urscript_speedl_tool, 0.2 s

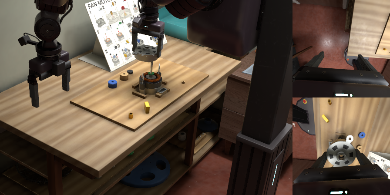R 45 767 1670, 0 100 0, -91 0 41, 89. L -231 701 1200, 0 100 0, 57 0 82, 110. Base. Camera 953, 3 50 86, 100 -6 0

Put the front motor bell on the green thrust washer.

speedl(in_tool([-0.091, -0.051, -0.003, 0.01, 0.01, -0.91]), a=5) # right
rq_move(72) # right
speedl(in_tool([-0.001, 0.002, -0.001, 0.00, 0.00, 0.00]), a=5) # left
rq_move(0) # left
set_base([0.000, 0.000, 0.00])
